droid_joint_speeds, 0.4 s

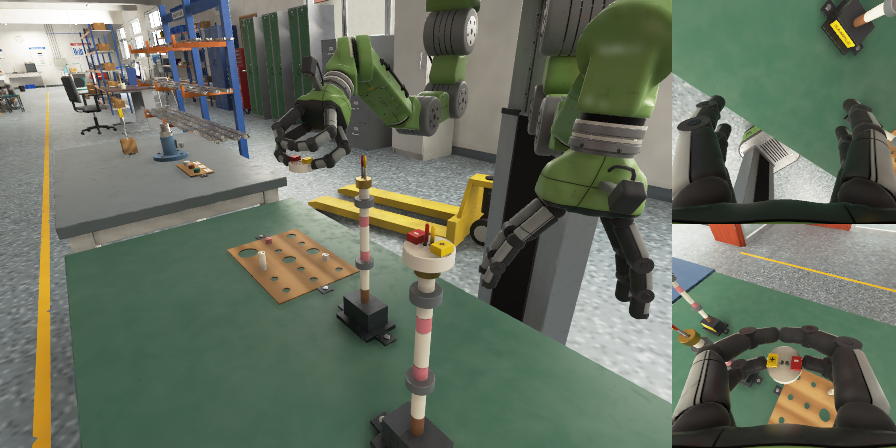R joints -35 1 70 53 29 -79 105, 604 203 255, 62 57 -54, 68 -74 0, 0, tips 18 -11 130, 18 2 130, -18 27 131, -18 -27 130. L joints 50 -19 96 44 122 152 -144, 376 509 156, 15 3 -99, 82 -56 10, 126, tips 18 74 147, 18 -74 147, -18 -74 147, -18 74 147. Torso joints 614. Base. Camera 718 785 404, -27 -87 -41, -95 31 -4

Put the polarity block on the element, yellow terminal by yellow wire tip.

[-0.56, 0.51, -0.09, -0.24, -0.77, -0.31, 0.95, 1.00, 0.000, 0.000, 0.000, 0.000, 0.000, 0.000, 0.000, 0.000, 0.000, 0.000, 0.000, 0.000, 0.00, 0.00, 0.01, -0.01, -0.01, 0.01, -0.01, 0.00, 0.000, 0.000, 0.000, 0.000, 0.000, 0.000, 0.000, 0.000, 0.000, 0.000, 0.000, 0.000, -0.002, 0.000, 0.000, 0.000]
